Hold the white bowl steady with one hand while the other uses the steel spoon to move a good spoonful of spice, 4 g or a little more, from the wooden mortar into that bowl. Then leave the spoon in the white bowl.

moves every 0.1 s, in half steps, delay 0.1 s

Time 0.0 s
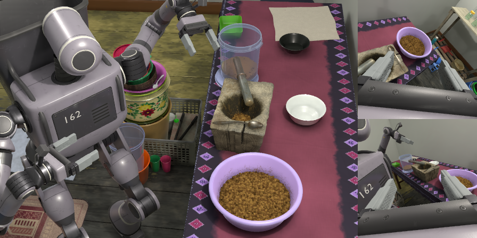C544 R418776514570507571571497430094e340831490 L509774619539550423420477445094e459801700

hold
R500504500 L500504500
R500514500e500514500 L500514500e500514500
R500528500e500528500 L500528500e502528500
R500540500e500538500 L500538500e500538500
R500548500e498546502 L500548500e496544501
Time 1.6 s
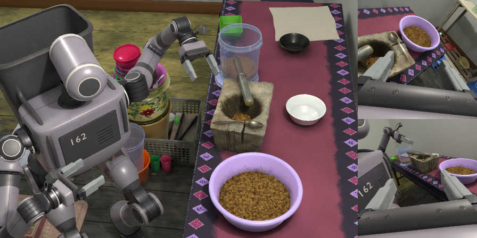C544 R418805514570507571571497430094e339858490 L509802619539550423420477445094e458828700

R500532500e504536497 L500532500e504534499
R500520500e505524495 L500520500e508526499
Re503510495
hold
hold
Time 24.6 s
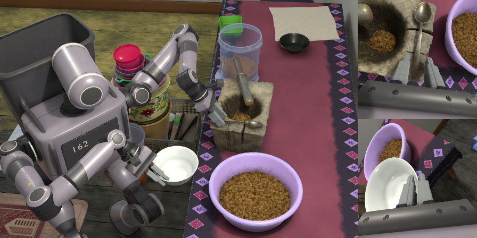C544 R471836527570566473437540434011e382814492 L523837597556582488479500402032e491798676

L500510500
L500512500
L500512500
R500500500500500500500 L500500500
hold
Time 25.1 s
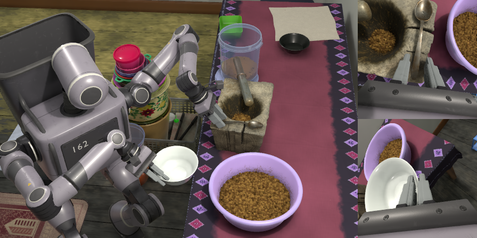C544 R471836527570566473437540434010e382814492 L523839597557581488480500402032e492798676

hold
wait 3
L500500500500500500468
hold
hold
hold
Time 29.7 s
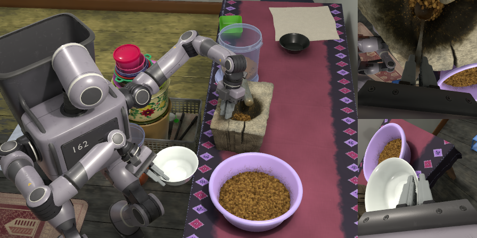C544 R471836527570566473436540434010e382814492 L526838605484598485570500428014e497803673

L507512507511500490500
L505510505510500488500
L503506504510500488500
L503504504512500488500
L502500502513500490500
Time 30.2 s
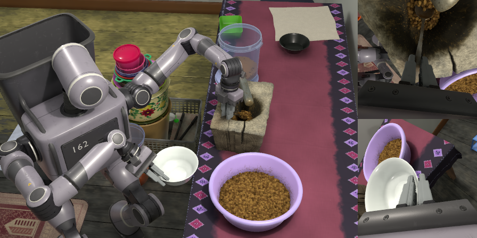C544 R471836527570566473436540434010e382814492 L527840607495600494570500428014e496800672

L503498504513500490500
L503496504510500488500
L503494504510500488500
L503494504512500488500
L498494502514500486500
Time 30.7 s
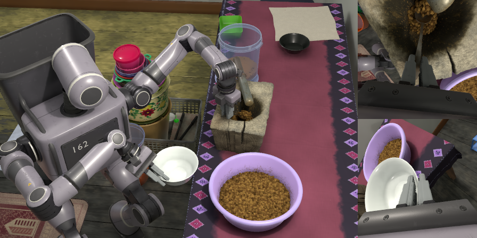C544 R471836527570566473436540434010e382814492 L528839607505600505570500428014e495794670

L492494499516500484500
L487496492516500484500
L478492485510500488500
L470488478505498493500
L468486474503498495500
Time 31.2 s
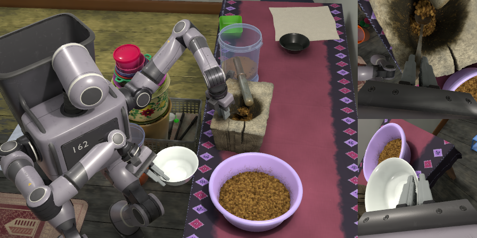C544 R471836527570566473436540434010e382814492 L524838605518597517570500428014e492786665

L468486474504500497500
L470480476503500495500
L473476480505500493500
L476470485509500491500
L480464491512500488500
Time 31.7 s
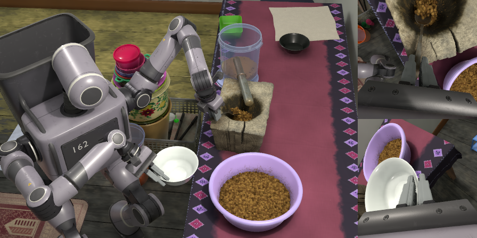C544 R471836527570566473436540434010e382814492 L515832598523595522570500428014e489777658

L478462491512504488500e480470475
L473462492510510488500e492484485
L456466490507522491500e496496499
L441468486505534495500e489496506
L435472487502542498500e484496514
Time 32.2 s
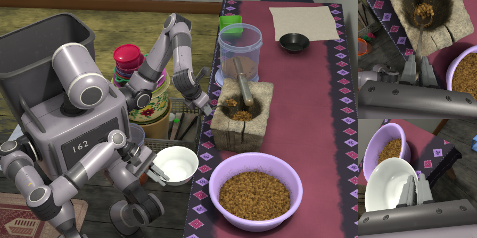C544 R471837527570566473436540434010e382814492 L506823595535590527560500420014e485771653

L438476491500544500500
L443478494500544502500
L445478494501544504500
L451478495500544502500
L455478496498544502500
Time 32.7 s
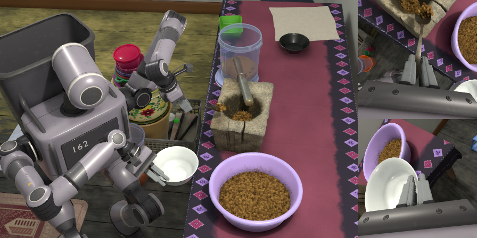C544 R471836527570566473436540434010e382814492 L488815593543590508518501402014e480771660

L459480496500544502500
L463482495500544502500
L467486495500544502500
L471490494500542500500
L476492491500542500500
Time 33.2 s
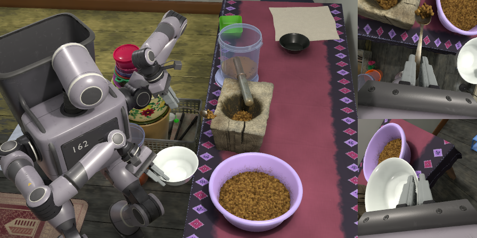C544 R471836527570566473436540434010e382814492 L479811592542591491480500402014e481774664

L478496489500544500500
L484498488500544500500
L488500486500544500500
L489500483500544500500
L493500481500544500500
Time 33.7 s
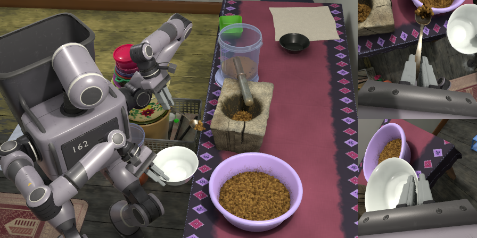C544 R471836527570566473436540434010e382814492 L474810589534591475441500419014e485779666

L497500476500544500500
L500500474500544500500
L501504467502542500500
L503508463504540501500e525508476
L500514460504536501500
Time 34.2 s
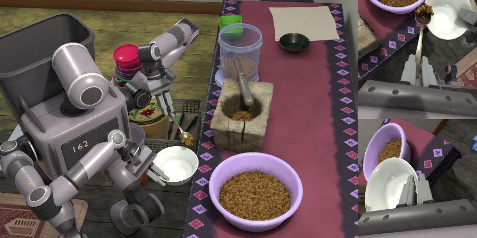C544 R471836527570566473436540434010e382814492 L474811581521591465413500450014e491784664

L498518460507528503500
L494522462508522503500
L493526463510518503500
L495522466508514503500
L496516472507510503500
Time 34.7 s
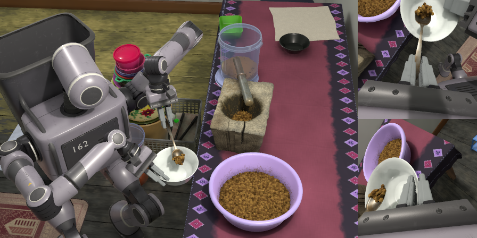C544 R471836527570566473436540434010e382814492 L473817570510594468404501472014e495781655

L496510484
L497502494500502500500
L500500500
hold
hold
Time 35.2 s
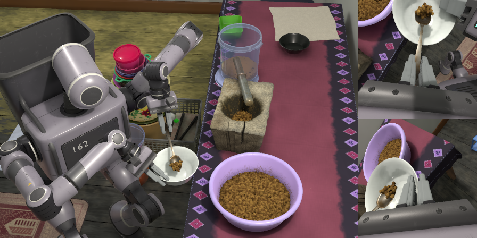C544 R471836527570566473436540434010e382814492 L472819567508595470403500476014e495779651

hold
L500498500499496508500
L500496500501492518500
L500496498501488532500
L497496496498482545500
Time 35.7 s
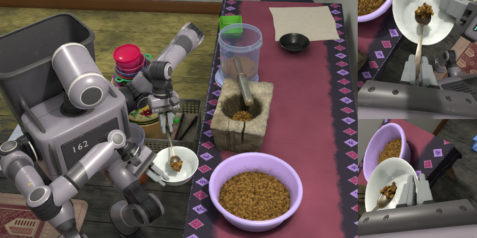C544 R471836527570566473436540434010e382814492 L472818567500595470405491471014e496780651

L499496496498478555500
L503494495498476557500
L505494495500476557500e528552512
L505494495499476559500
L503494495498476557500
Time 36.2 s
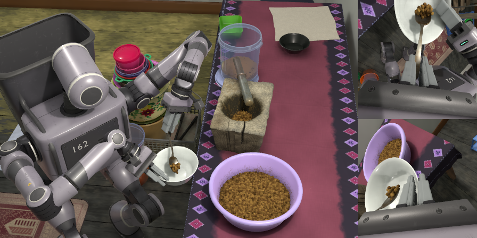C544 R471837527570566473436540434010e382814492 L473817566459584465430446453014e503791654

L503496495498472555500
L501496494498470553500
L499496494496468553500
L497496494496466553500
L499496496497468551500
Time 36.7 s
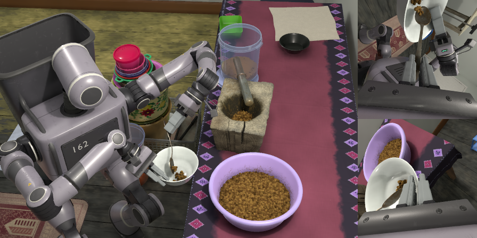C544 R471836527570566473436540434010e382814492 L474815564434550445488420442014e506812663

L501496496497470549500
L501496496496470545500
L502496498497478535500
L502498498499488518500
L500502498500500502500
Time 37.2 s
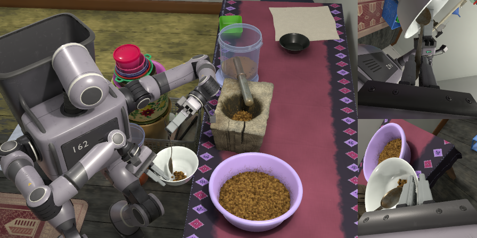C544 R471836527570566473436540434010e382814492 L475814564434526429529422445014e505829669

L498502500502510486500
L498502502501520467500
L497502505502528455500
L497502507503532449500
L499502506504534445500e503420467
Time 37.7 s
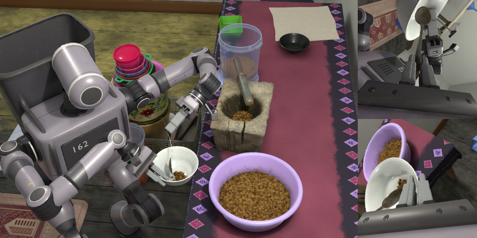C544 R471836527570566473436540434010e382814492 L474815564432544441499419441014e506818666

L501502506504534445500
L501500506504536445500
L501484506506534445500
L501466504510532444500
L501450510514524441500
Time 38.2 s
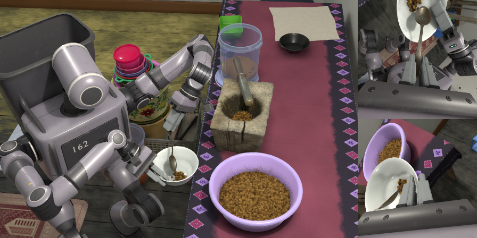C544 R471837527570566473436540434010e382814492 L474813566449578464441438449014e505796656

L503444520518512445500
L505458534520488461500
L508476543519464477500
L515488544516452484500e475486522
L516492540518450485500
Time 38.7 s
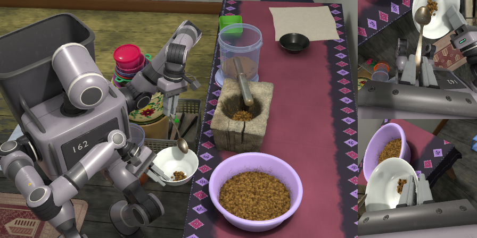C544 R471837527570566473436540434010e382814492 L475802574485597479429474435014e494778651

L519496536518452487500
L525498533516452486500
L532500528514450488500
L538502525513448492500
L546504522510448499500
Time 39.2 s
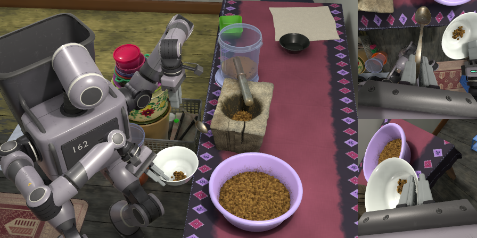C544 R471836527570566473436540434010e382814492 L482802583504600492466494406014e487773655

L556504520507444503500e503504504
L566502521503442506500e511510504
L572502522499442508500
L578500523497442508500
L587500526497440508500
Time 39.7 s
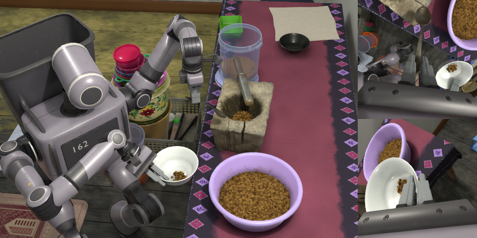C544 R471836527570566473436540434010e382814492 L500803588501600498520498402014e487774656

L593502529497440510500
L594506533497444510500
L577516531494454513500
L555530528488466518500e514524516
L526550523483482523500e517542536
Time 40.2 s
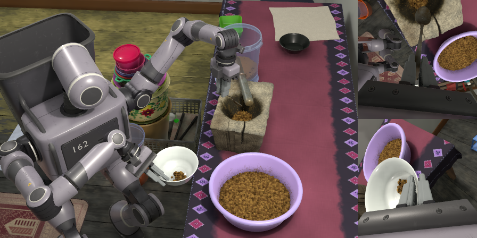C544 R471836527570566473436540434010e382814492 L523805597491599492566500425014e491778657

L501564518479494521500
L490574516484500516500
L490576512491502509500
L491562507497502505500
L493544505e503532518
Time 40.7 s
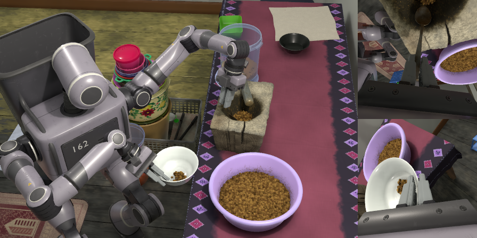C544 R471837527570566473436540434010e382814492 L524823602477595478570500428014e496795668

L496522503500500500500e497510508
L498506500
hold
hold
L503514504502500498500
L503528506503500495500
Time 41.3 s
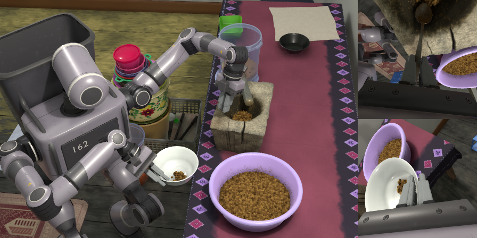C544 R471836527570566473436540434010e382814492 L523828602477595478570500428014e496799671

L505530507505500493500
L509526509507500493500
L510522511509500493500
L510520511509500491500
L510518511508500489500
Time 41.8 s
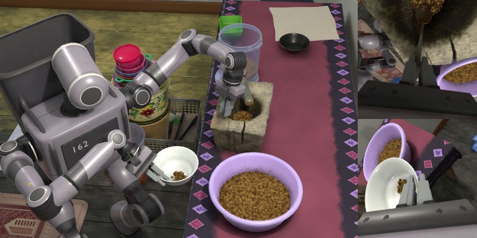C544 R471836527570566473436540434010e382814492 L525835604482597483570501428014e497801672

L509516509510500488500
L507514507512500488500
L505512505512500488500
L507510507512500488500
L507508507514500486500
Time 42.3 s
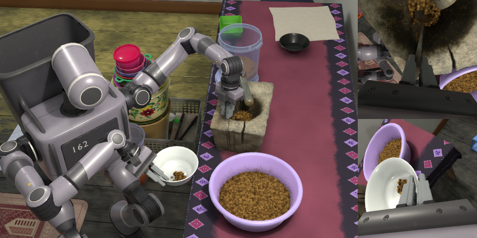C544 R471836527570566473436540434010e382814492 L527839606493599493570500428014e495799672

L505506505514500486500
L503500504512500488500
L503494504512498488500
L498494502514498486500
L494496499516500484500
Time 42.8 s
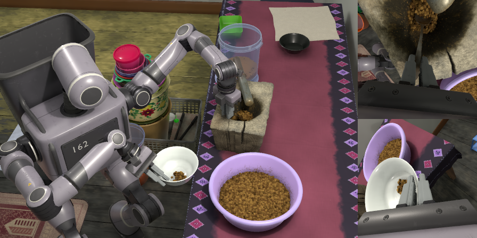C544 R471837527570566473436540434010e382814492 L528839607505600505570500428014e494793669

L489494496516500484500
L482492486512500486500
L473490480507500491500
L468488476503500495500
L466486475504500497500
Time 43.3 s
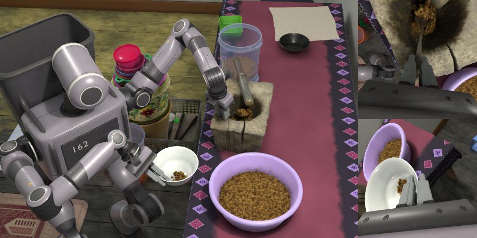C544 R471836527570566473436540434010e382814492 L524837604518597517570500428014e491784664

L468482474504500497500
L470478478505500495500
L475472483509500491500
L480466489510500488500
L481462493512502488500
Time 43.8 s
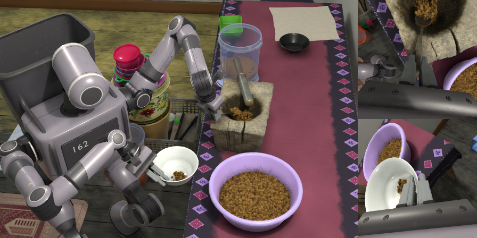C544 R471836527570566473436540434010e382814492 L515832598523595523570500428014e488775657

L475460492512506488500e487480480
L458462488508518489500e497494494
L446464488505532493500e489494506
L438466489502540498500e482494515
L438472491500542500500
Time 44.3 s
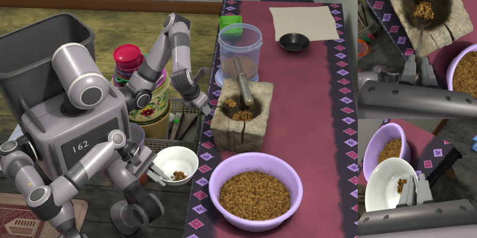C544 R471836527570566473436540434010e382814492 L505822595536590526559500419014e483770654

L440474493500544502500
L445474494500544502500
L449474495500544502500
L453476497500544502500
L457478496500546502500
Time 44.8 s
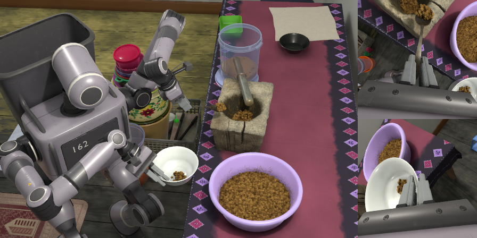C544 R471836527570566473436540434010e382814492 L489814593543590509520500402014e479770660

L461478496500546502500
L467482495500544502500
L471486494500544502500
L475492492500544500500
L478494491500544500500
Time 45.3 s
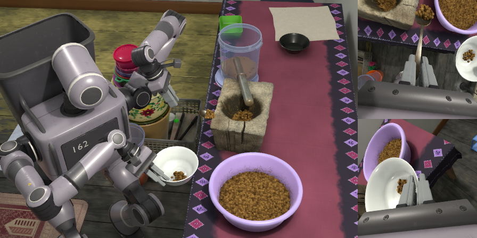C544 R471836527570566473436540434010e382814492 L479809592541591491477500403014e480774664

L482496488500544500500
L488500486500544500500
L491502483500544500500
L493500481500544500500
L497500478500544500500
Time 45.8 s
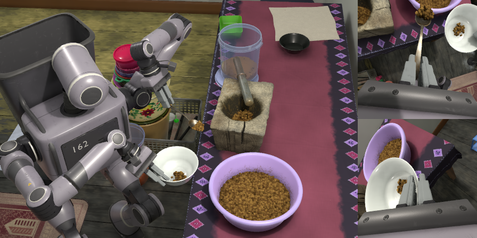C544 R471836527570566473436540434010e382814492 L474808588533591474439500421014e486780666

L500500474500544500500
L501504467502544500500
L502506461502542502500
L500512462505536503500e522502472
L498518462507528503500e517494467
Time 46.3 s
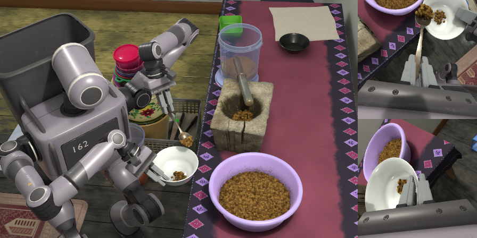C544 R471836527570566473436540434010e382814492 L474809580519591464412500453014e492783663

L494524460508522503500
L492526461508518503500
L495522464508514503500
L496516472507510503500
L496510484504506501500
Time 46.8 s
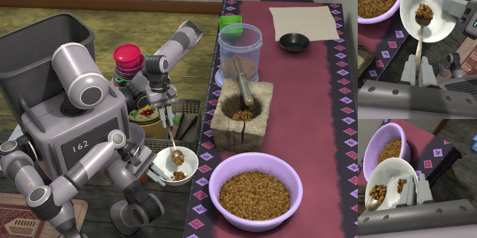C544 R471836527570566473436540434010e382814492 L473815570509594468404500473014e494779653

hold
hold
hold
hold
hold
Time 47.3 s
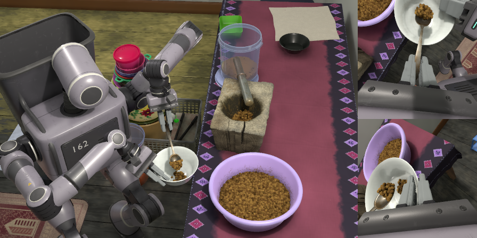C544 R471836527570566473436540434010e382814492 L472817568508595470403500475014e494778651

L502494500506500501500
L503488495512500502500
L503484492519500505500
L503482492523500507500
L503482490525500506500
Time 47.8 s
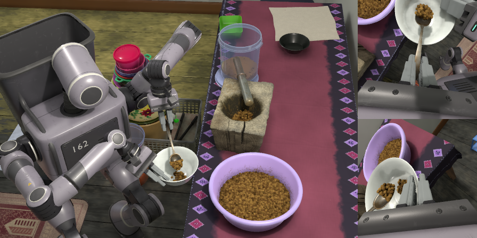C544 R471836527570566473436540434010e382814492 L473814567505598478403500475014e493775646

L502482488523500505500
L504484489519500503500
L505488493515500504500
L501494496508500503500
hold
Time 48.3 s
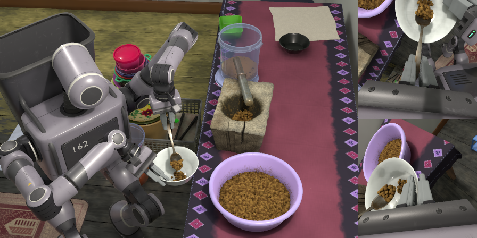C544 R471836527570566473436540434010e382814492 L474810564500600498403500476014e490769635

hold
hold
hold
hold
hold
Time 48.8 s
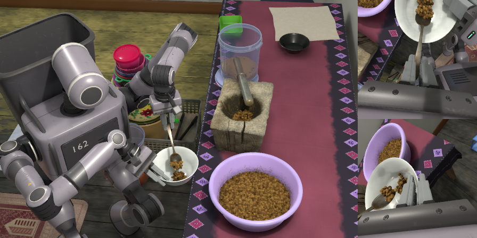C544 R471836527570566473436540434010e382814492 L474810564500600500403500476014e489769634

hold
hold
hold
hold
hold
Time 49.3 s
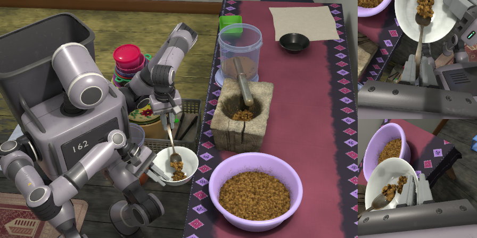C544 R471836527570566473436540434010e382814492 L474810564500600500403500476014e490769634

hold
hold
hold
hold
hold
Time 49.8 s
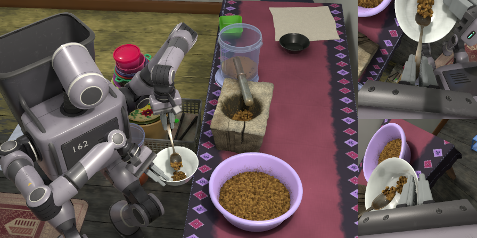C544 R471836527570566473436540434010e382814492 L474810564500600499403500476014e490769634

hold
hold
hold
hold
hold
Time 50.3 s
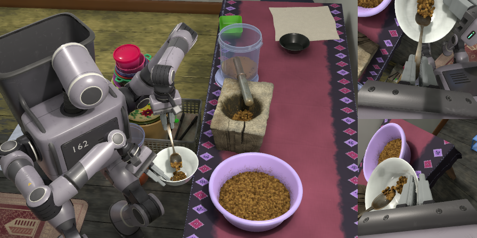C544 R471836527570566473436540434010e382814492 L474810564500600499403500476014e490769634

L497504505492500497500
L495510507481500495500
L491518509469500492500e517528558
L490524512458500490500e521542574
L492522515454498489500e520550580
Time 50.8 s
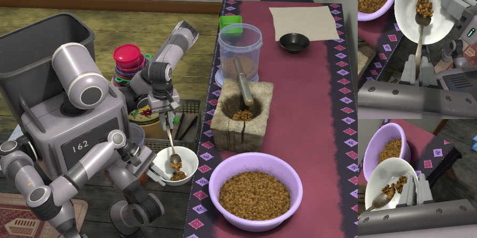C544 R471837527570566473436540434010e382814492 L473812565504599486403500475014e491772641

L495514521456494488500
L501494534468486491500
L507476547481480493500
L506472554487472494500
L506476552489466496500
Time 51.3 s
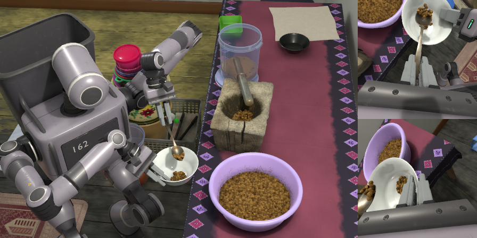C544 R471836527570566473436540434010e382814492 L472813573517588455406500466014e494784661

L502484544493462497500
L500492538498458498500
L499498533500456500500
L500500526500456500500e474474502
L505500521500456500500
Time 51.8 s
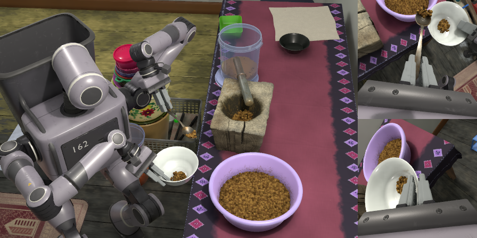C544 R471836527570566473436540434010e382814492 L473809586537584461428500431014e487782668

L507498519500456500500
L511498519500456500500
L514500516500456500500
L520502511500456500500
L522504509500456500500
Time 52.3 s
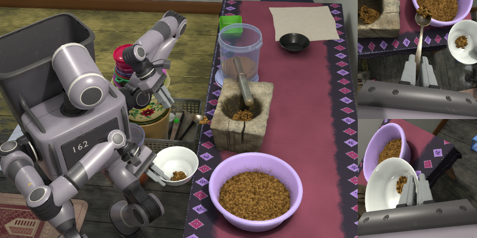C544 R471836527570566473436540434010e382814492 L476809590549584478459500409014e480776667

L525508508500458500500e485478482
L531512508498458500500e491482481
L535514507500456500500e491480477
L537516505500456498500e492480475
L541520504500456498500e506486471
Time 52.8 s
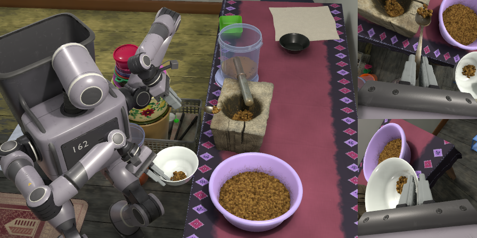C544 R471836527570566473436540434010e382814492 L483812592553585500500500400014e475769662

L547520505500456500500e526498468
L552522507500458500500e528502470
L556522508500458500500
L558520510500456500500
L562522511498456500500
